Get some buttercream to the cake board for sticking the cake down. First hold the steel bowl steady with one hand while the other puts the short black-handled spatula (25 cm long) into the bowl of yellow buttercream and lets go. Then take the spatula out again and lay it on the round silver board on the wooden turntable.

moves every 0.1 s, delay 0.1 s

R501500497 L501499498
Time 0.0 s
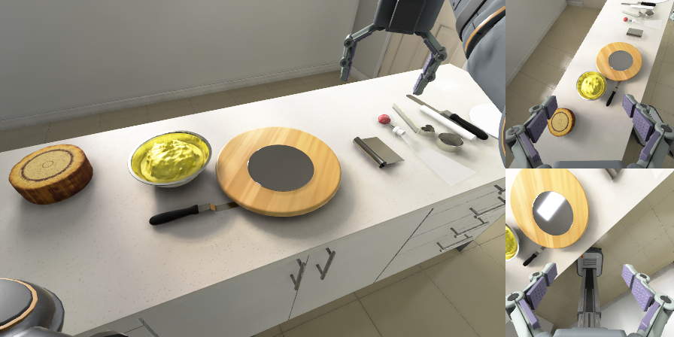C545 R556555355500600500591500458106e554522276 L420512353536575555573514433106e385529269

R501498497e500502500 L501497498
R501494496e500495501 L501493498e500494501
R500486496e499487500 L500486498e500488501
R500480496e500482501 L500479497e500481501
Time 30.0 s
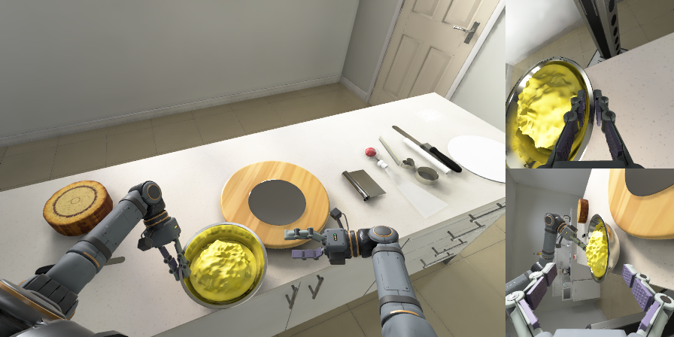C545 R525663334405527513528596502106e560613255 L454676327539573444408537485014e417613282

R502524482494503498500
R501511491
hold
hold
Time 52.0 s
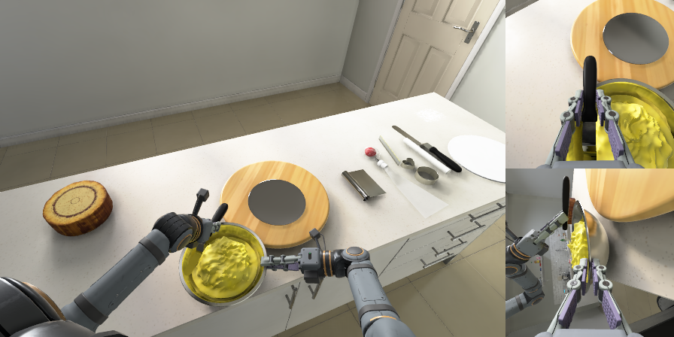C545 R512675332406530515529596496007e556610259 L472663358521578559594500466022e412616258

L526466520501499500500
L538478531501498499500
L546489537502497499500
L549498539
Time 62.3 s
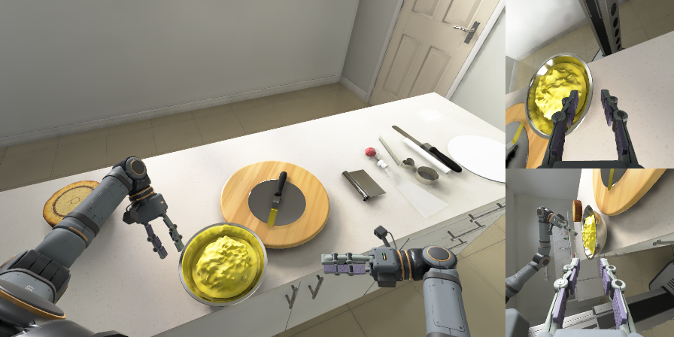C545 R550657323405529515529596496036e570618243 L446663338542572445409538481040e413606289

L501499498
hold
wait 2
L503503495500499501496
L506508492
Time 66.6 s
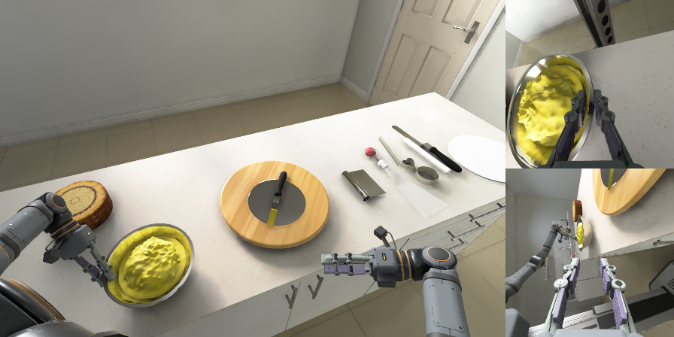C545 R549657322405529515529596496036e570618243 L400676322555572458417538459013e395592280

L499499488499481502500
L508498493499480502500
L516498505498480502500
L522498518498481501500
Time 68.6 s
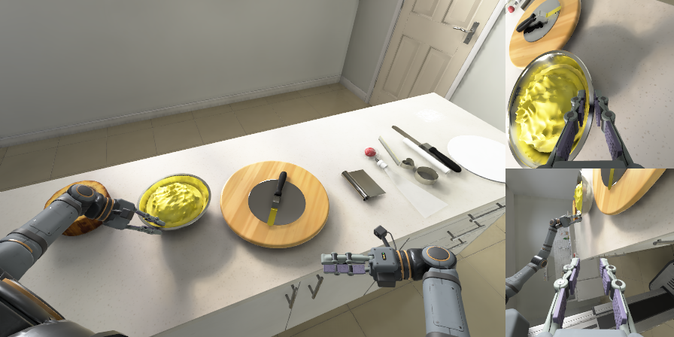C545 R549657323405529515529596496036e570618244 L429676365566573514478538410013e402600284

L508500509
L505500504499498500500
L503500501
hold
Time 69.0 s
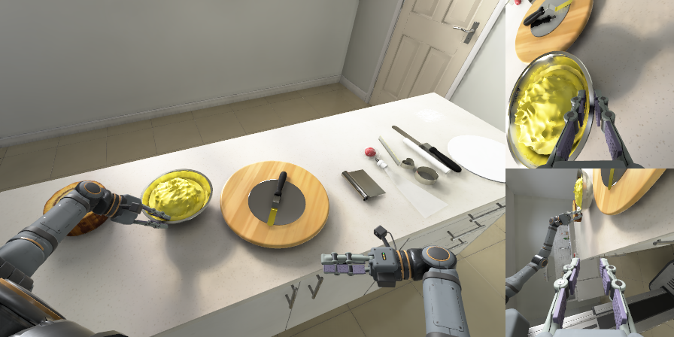C545 R549657323405529515529596496036e570618244 L431676368566574517481538409013e404601285

hold
L503500501499500500528
hold
hold
hold
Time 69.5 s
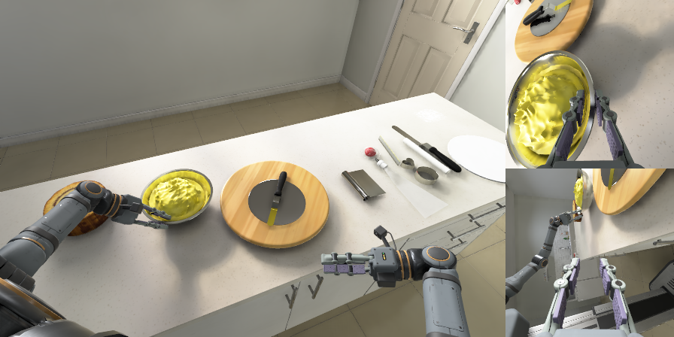C545 R550657323405529515529596496036e570618243 L431676368566574517481537409028e404601285

hold
hold
hold
hold
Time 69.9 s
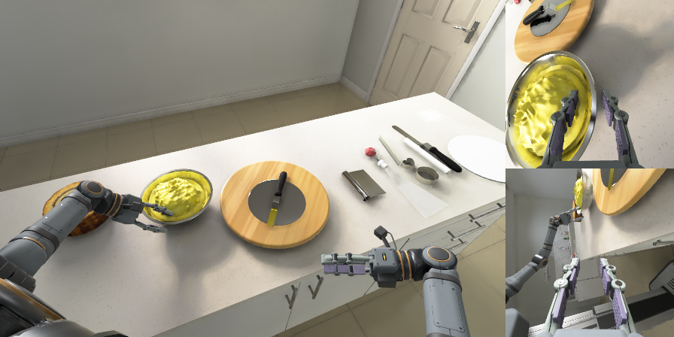C545 R550657322405529515529596496036e570618243 L432676368566574516481537409041e404601284

hold
hold
L498495498
L494490496
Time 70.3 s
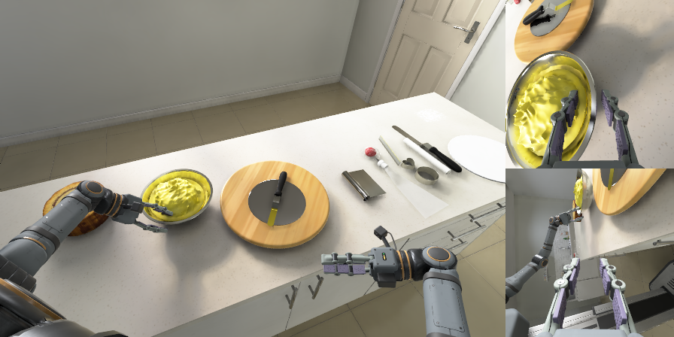C545 R550657322405529515529596496036e570618243 L432676368566574516481537409042e404601284

L489483495
L483477493
L480471493
L479467493
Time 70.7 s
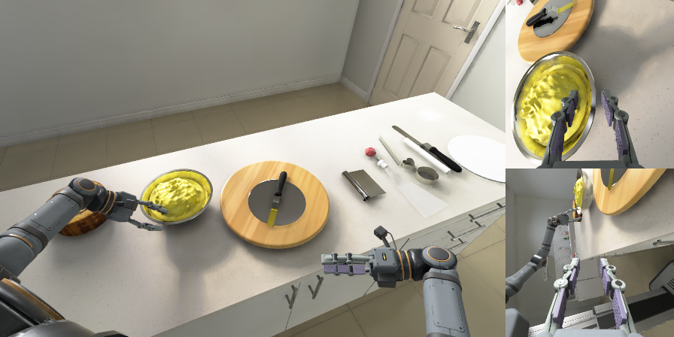C545 R549657322405529515529596496036e570618243 L428671367565574516481537409042e399596283

L483466494
L489469496
L496477497
hold
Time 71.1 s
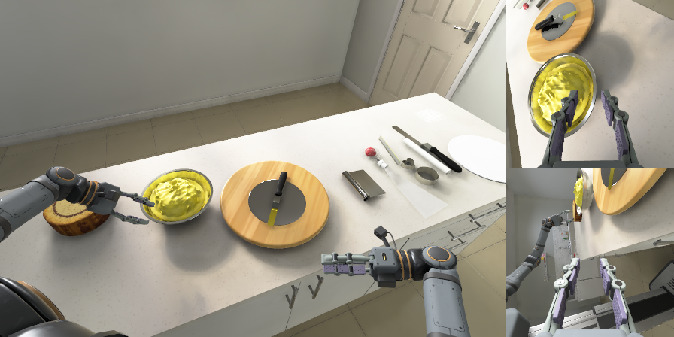C545 R550657323405529515529596496036e570618243 L421660365565574517481537409042e391583282

hold
L500498497
hold
hold
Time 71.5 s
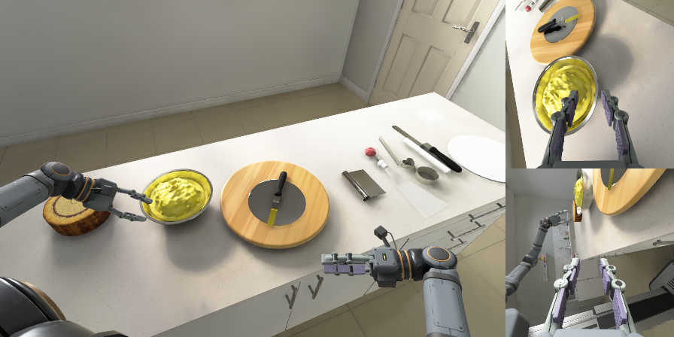C545 R550657323405529515529596496036e570618243 L421657365566574516481537409042e390579283

hold
hold
L501498498
L502498498
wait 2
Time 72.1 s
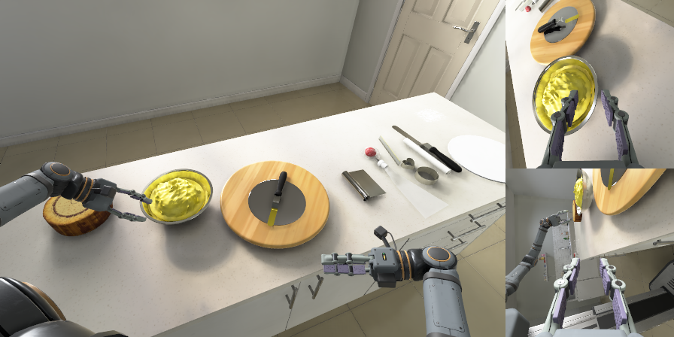C545 R550657323405529515529596496036e570618243 L421657365566574516481537409042e390579283

hold
hold
hold
hold
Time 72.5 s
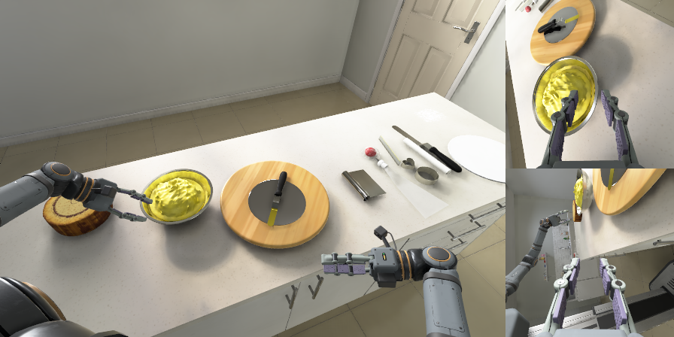C545 R550657323405529515529596496036e570618243 L421657365566574516481537409042e390579283

hold
hold
hold
hold
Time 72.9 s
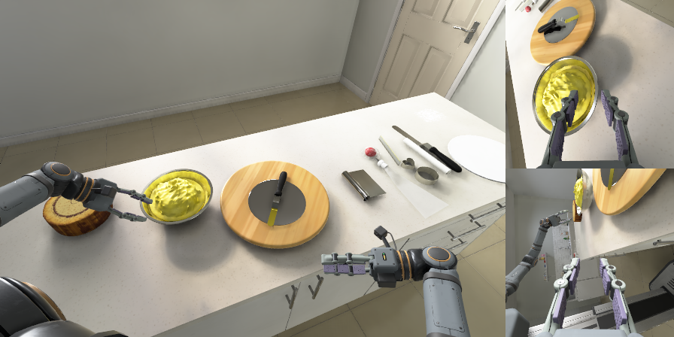C545 R550657323405529515529596496036e570618243 L421657365566574516481537409042e390579283

done
